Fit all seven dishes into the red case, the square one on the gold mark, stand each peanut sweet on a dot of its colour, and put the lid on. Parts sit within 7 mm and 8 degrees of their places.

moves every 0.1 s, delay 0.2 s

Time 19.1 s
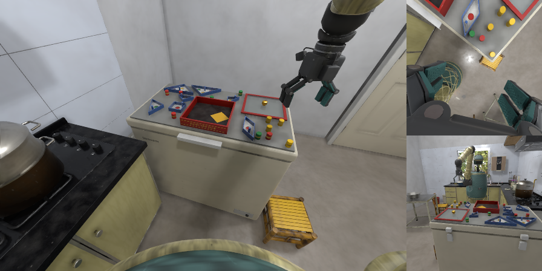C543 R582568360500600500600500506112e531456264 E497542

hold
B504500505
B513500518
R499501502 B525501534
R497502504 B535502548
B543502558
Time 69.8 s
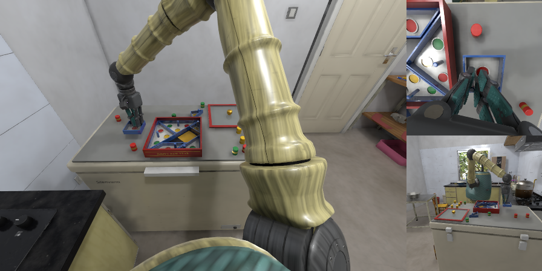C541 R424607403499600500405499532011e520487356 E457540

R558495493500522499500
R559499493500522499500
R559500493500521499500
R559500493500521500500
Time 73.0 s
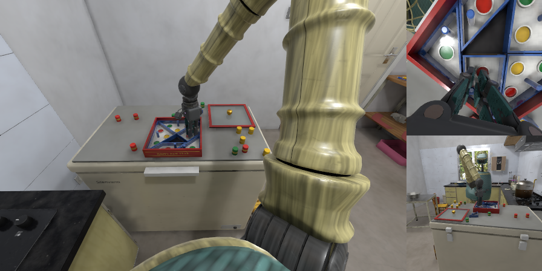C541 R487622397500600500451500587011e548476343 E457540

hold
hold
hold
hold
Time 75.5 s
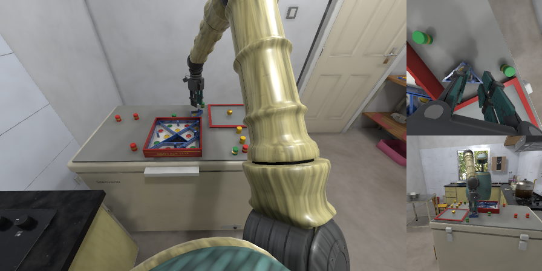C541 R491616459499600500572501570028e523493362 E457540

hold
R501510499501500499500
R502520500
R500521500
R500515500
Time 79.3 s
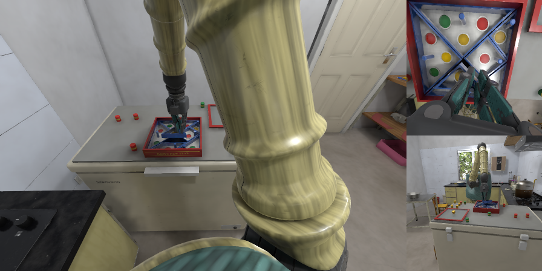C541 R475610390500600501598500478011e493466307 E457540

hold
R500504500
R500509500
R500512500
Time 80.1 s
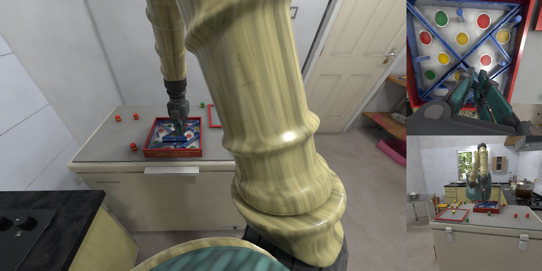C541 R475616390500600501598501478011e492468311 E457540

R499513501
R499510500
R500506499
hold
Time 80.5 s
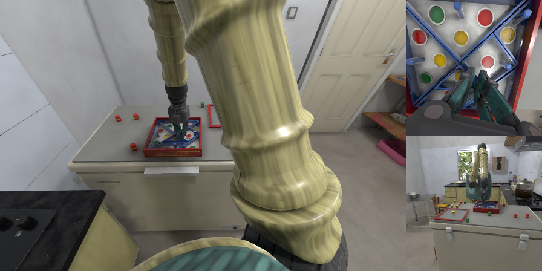C541 R475621390499600501598501478011e491470315 E457540

hold
hold
R500500500500500500510
R500500500500500500507
hold
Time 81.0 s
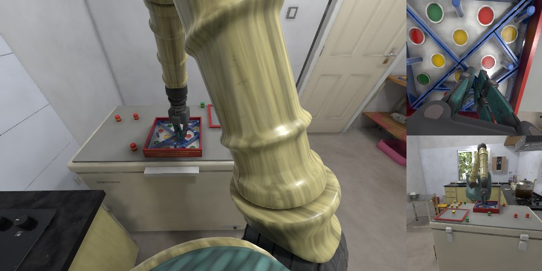C541 R475622390499600501598501478011e491470316 E457540

hold
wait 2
R499486500
R496473501500501500524
R483466508500502500500
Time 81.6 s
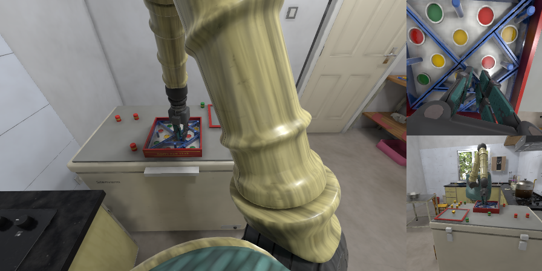C541 R475622390499600501598501478018e491470316 E457540

R468468517500503500500
R455480525499504499500
R448493528499505499500
R445500529500506500500
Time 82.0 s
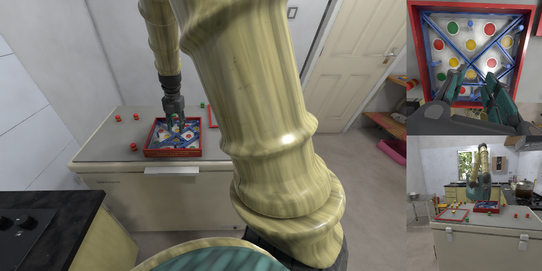C541 R467609394499600502597501476042e489468308 E457540

R445502529500506501500
R445501529500505501500
R446502529501505500500
R445502529501505500500
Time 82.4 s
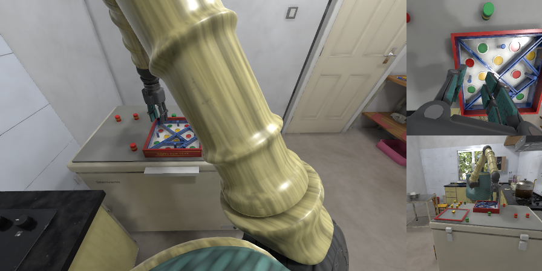C541 R441607408500600500594500467042e471481315 E457540

R445501529500505501500e471534518
R446501529500505501500e473536520
R446502530501505501500
R445502530501506501500
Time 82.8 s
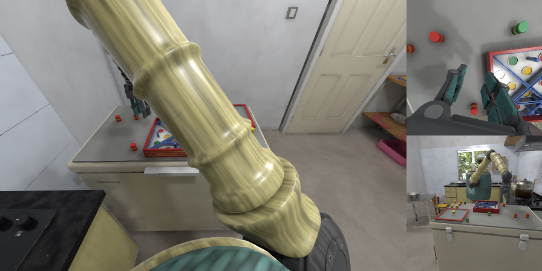C541 R420607419501600500592500460042e461492321 E457540

R446502529500506501500
R448506528500505501500
R452510527501504501500
R463514521501503501500
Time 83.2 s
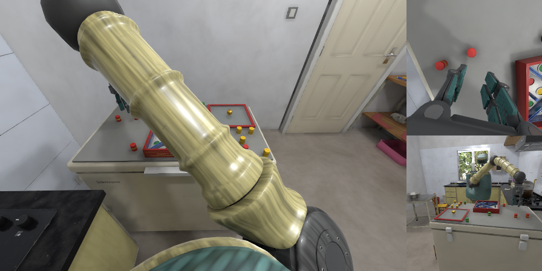C541 R396607432501600500588499453042e451510332 E457540

R474516514
R485513508
R493510504
R498506502
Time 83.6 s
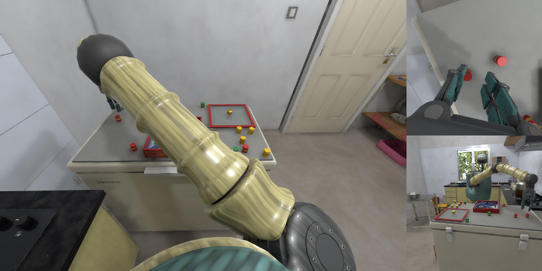C541 R379612441501600500586499449042e446530343 E457540

R500504501
hold
R500501500
hold
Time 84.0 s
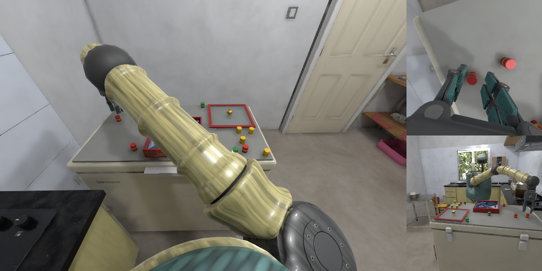C541 R377616442500600500586500449042e445534345 E457540

hold
hold
hold
R501500500
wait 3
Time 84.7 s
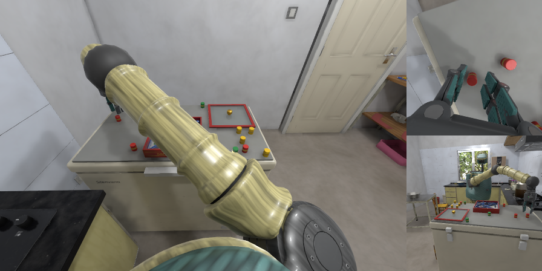C541 R378616442500600500586500449042e446534345 E457540

R500506500
R500513500
R500517500
R500516500
R500512500
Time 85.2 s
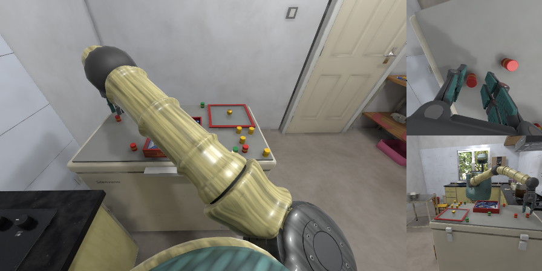C541 R378619442500600500586500449042e445535346 E457540

R500508500
hold
hold
R500499499500500500481
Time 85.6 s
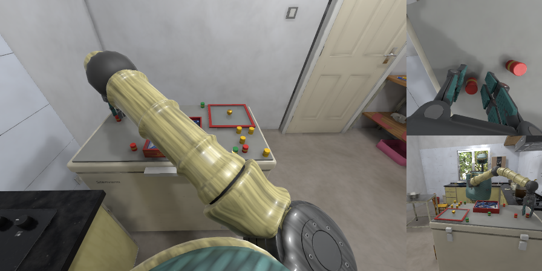C541 R378625442500600500586500449042e445538346 E457540

hold
R500500500
hold
hold
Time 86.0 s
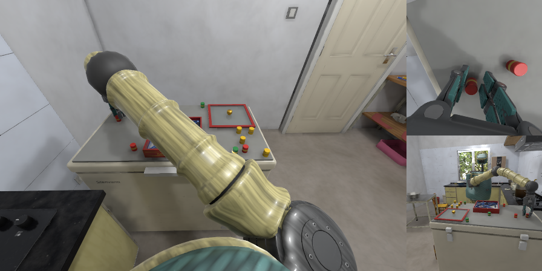C541 R378625442500600500586500449025e445538346 E457540

hold
R500486500
R502472499
R512458494500501500500
R525454488500503499500e507456478
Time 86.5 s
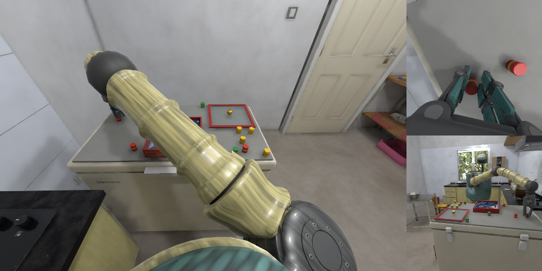C541 R378623442500600500586500449025e445537346 E457540

R539462483500507500500e509447470
R549476478500510500500
R555489476500511499500
R557496475500510499500
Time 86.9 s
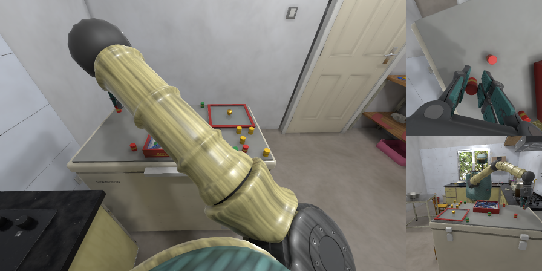C541 R388606438500600500583501444025e448519337 E457540

R557500475499510499500
R558500475499510499500
R558501475499510500500
R556501475500510500500e514475477
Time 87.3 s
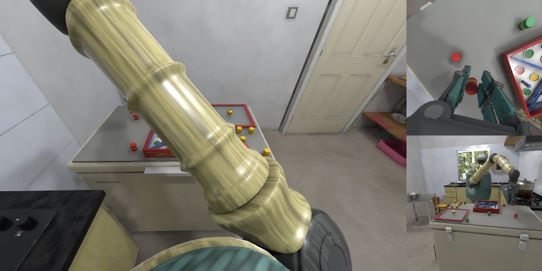C541 R416603426500600501572501430025e457495321 E457540

R552506477500509499500
R546511480499507499500
R534513486499504499500
R521513491
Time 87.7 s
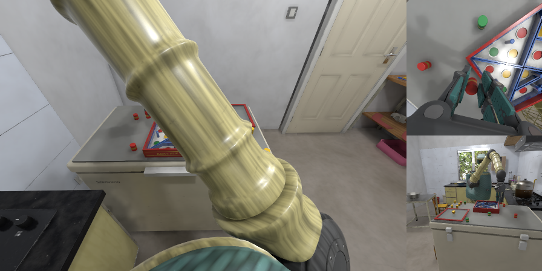C541 R437604417499600501563502422025e462487314 E457540

R509511495
R503507498
R502505499
R501503500
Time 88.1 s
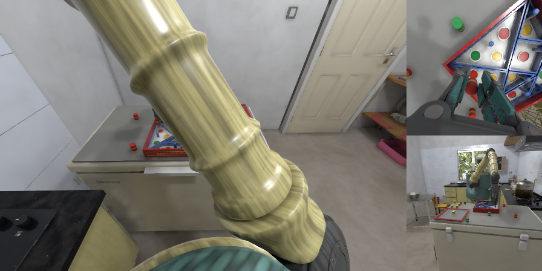C541 R448609412500600500560501420025e465484314 E457540

hold
hold
R500500499
hold
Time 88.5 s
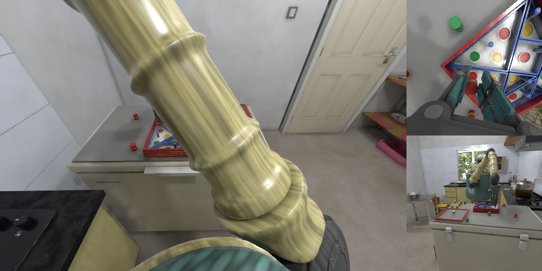C541 R448611413500600500560500420025e465485314 E457540

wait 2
R500504500
R500509500
R500516499
R500519500
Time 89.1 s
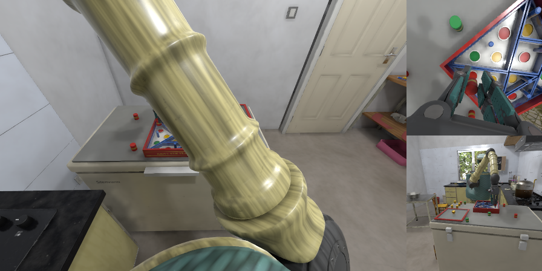C541 R448612412500600500560500420025e464485315 E457540

R500517500
R499513500
R499508499
R499505499
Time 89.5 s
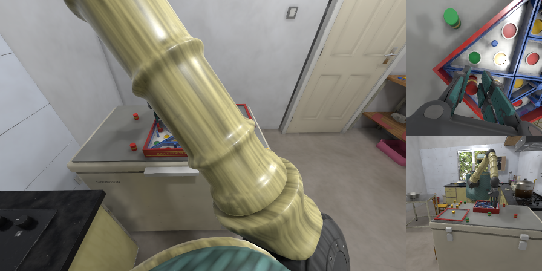C541 R448619412500600500560500420025e464488318 E457540

hold
R500501500500500500506
hold
hold
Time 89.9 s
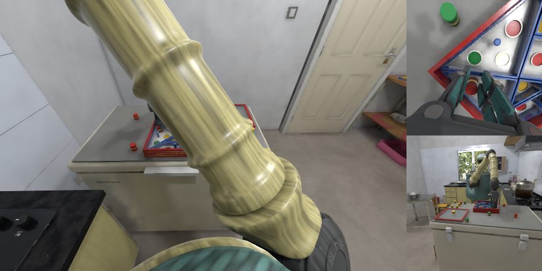C541 R448622412500600500560500420025e463489319 E457540

hold
hold
hold
R500486500
R501474504500498500510
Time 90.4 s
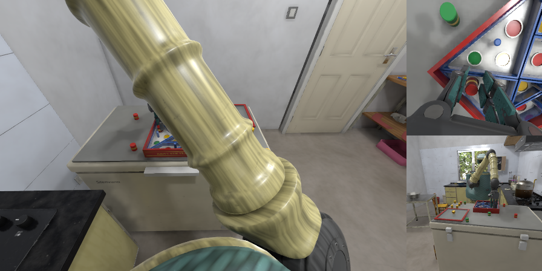C541 R448622412500600500560500420031e463489319 E457540

R506471518500488500500
R512478535500477499500
R516491550500470500500
R517501554500469500500e530511549
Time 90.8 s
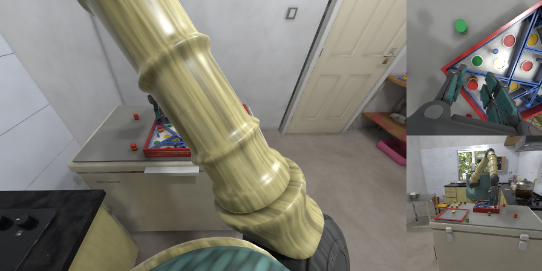C541 R450612418500600500570500428042e467486320 E457540

R514507545500478500500e520515541
R509509531500489500500
R505508518
R502506509
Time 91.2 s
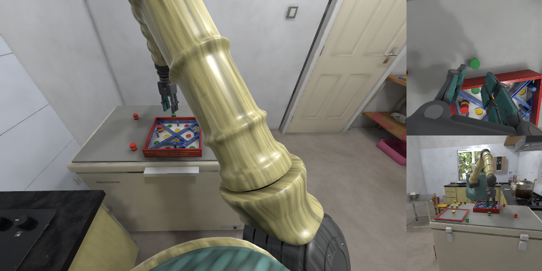C541 R456613439500600499591499459041e478490337 E457540

R500505503501500500500
R500504500
hold
R500500499
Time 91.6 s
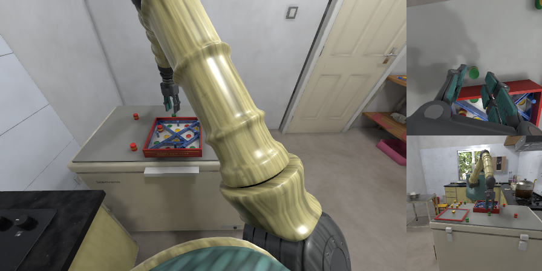C541 R457615443500600500592500461041e480493343 E457540

hold
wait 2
R500506500
R499513500
R499518500500500501500
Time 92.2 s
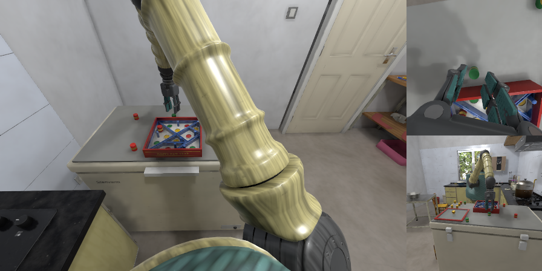C541 R457616443500600500592500460042e480493343 E457540

R500517500
R501513499
R500508499
hold
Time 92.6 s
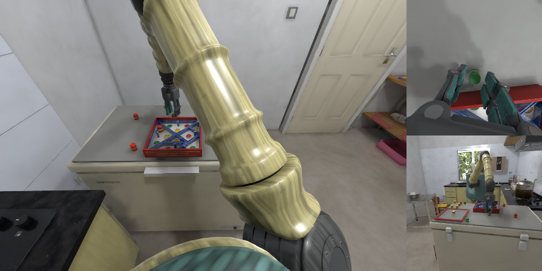C541 R457623443500600500592500461042e479496346 E457540

hold
R500499500500500500480
hold
hold
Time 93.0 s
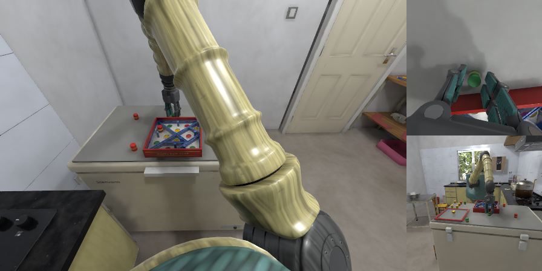C541 R457625443499600500592501461042e479497347 E457540

hold
hold
hold
R500487500
R500474499
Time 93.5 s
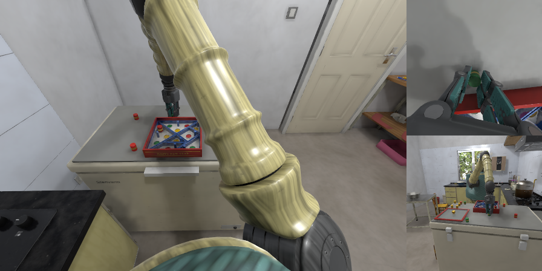C541 R457625443500600500592500461023e479497347 E457540

R500462497
R499459493500498500500
R497467482500488499500
R496480470500478499500
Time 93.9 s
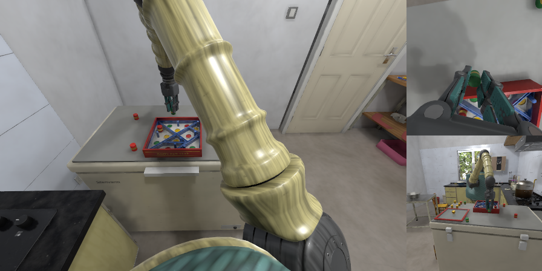C541 R457613442499600500592501461023e481492343 E457540

R495494462500475500500
R495505460500477500500
R496510468500487500500
R497509479499496500500
